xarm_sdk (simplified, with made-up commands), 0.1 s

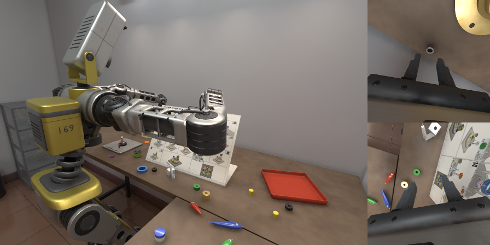R 297 -357 147, -10 14 -98, 83 56 0, 54. L 675 210 50, 30 16 -94, -48 88 0, 35. Base. Camera -273 -723 453, 75 60 -28, 63 -78 1
right.set_servo_cartesian([297.5, -356.8, 146.8, -179.8, -10.0, 124.1])
right.set_gripper_position(419)
left.set_servo_cartesian([674.7, 209.5, 50.4, -179.9, 19.9, -151.4])
left.set_gripper_position(272)
base.move(0.0, 0.0, 0.0)

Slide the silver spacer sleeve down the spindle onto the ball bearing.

right.set_servo_cartesian([297.6, -356.8, 146.7, -179.7, -9.9, 124.0])
left.set_servo_cartesian([675.9, 210.0, 32.5, -179.9, 19.9, -151.4])
